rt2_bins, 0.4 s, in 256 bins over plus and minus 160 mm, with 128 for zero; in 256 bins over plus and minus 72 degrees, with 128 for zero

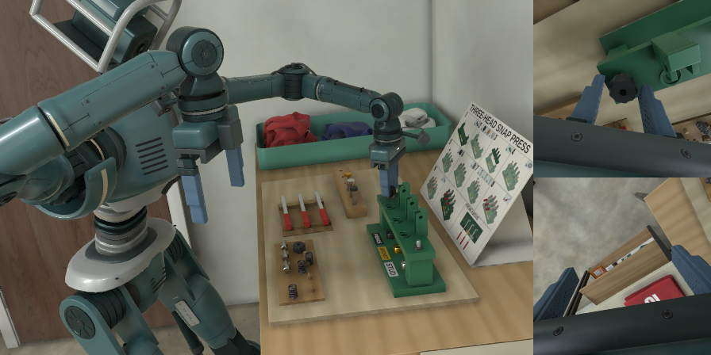R 383 -260 410, 0 0 -100, 0 100 0, 110. L 498 366 141, 0 0 -100, -19 -98 0, 41. Base. Camera 763 -889 735, -40 83 -39, 92 38 -12

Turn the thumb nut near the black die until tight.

0 128 128 128 128 128 128 0 127 128 128 128 128 147 159 128 128 128
